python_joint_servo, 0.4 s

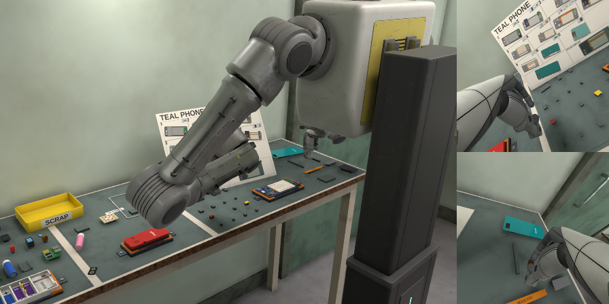R joints 6 61 -54 112 0 -66 109, 480 -404 41, 6 7 -100, 78 -62 0, 0, tips 18 39 123, 19 63 124, 7 47 75, -11 44 66. L joints 12 44 -69 131 -10 -82 78, 406 154 97, 0 0 -100, -100 3 0, 7, tips 17 -34 122, 18 -68 123, 7 -47 80, -11 -43 72. Torso joints 900. Base. Camera -518 901 697, 69 -62 -37, -66 -75 2
right.servo_j([0.107, 1.059, -0.937, 1.953, -0.008, -1.160, 1.894])
right.gripper.move(0.000)
right.move_thumb(0.018, 0.039, 0.123)
right.move_index(0.019, 0.063, 0.124)
right.move_middle(0.007, 0.047, 0.075)
right.move_ring(-0.011, 0.044, 0.066)
left.servo_j([0.212, 0.777, -1.202, 2.282, -0.181, -1.438, 1.362])
left.gripper.move(0.007)
left.move_thumb(0.017, -0.034, 0.122)
left.move_index(0.018, -0.068, 0.123)
left.move_middle(0.007, -0.047, 0.080)
left.move_ring(-0.011, -0.043, 0.072)
torso.move(0.900)
base.move(0.000, 0.000, 0.000)

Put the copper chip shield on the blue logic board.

right.servo_j([0.152, 0.956, -1.063, 2.053, -0.115, -1.258, 1.820])
right.move_thumb(0.018, 0.042, 0.122)
right.move_index(0.019, 0.060, 0.124)
right.move_middle(0.007, 0.047, 0.076)
right.move_ring(-0.011, 0.045, 0.066)
left.servo_j([0.213, 0.777, -1.202, 2.285, -0.180, -1.440, 1.361])
left.gripper.move(0.008)
left.move_thumb(0.017, -0.033, 0.122)
torso.move(0.899)
